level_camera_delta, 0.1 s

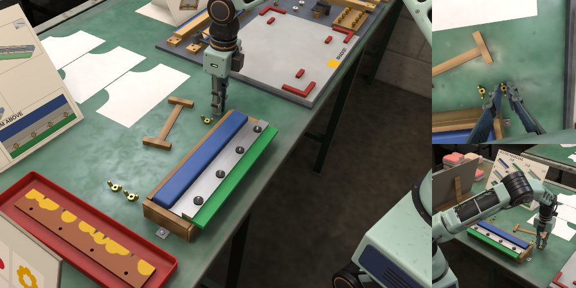R 43 677 833, 0 100 -1, 41 1 91, 15. Base. Camera 1520, 4 70 71, 100 -5 0

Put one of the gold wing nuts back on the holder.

R500495500500500500485 B500500500
